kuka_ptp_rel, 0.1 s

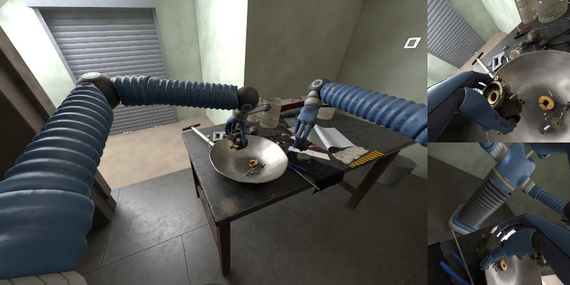R joints 100 22 -85 66 -48 114 74, 786 -72 177, -13 5 -99, -94 30 14, 57, tips 15 4 144, 23 77 143, 5 77 144, -9 36 57. L joints 121 43 -108 114 75 -93 118, 714 191 170, -3 -12 -99, -66 -74 11, 77, tips 12 -4 143, 22 -96 143, 8 -97 141, -11 -97 137. Torso joints 236. Camera 148 41 537, 75 38 -54, 42 -91 -6

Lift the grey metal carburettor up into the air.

R: PTP_REL {A1 0.95, A2 -0.61, A3 -1.97, A4 -0.14, A5 1.25, A6 -1.20, A7 -0.45}
R: GRIP(42.0)
L: PTP_REL {A1 -0.85, A2 1.59, A3 1.89, A4 -1.39, A5 2.63, A6 1.28, A7 -2.86}
L: GRIP(61.5)
L: SET_ring({ring_x 0.0, ring_y 2.5, ring_z 0.0})
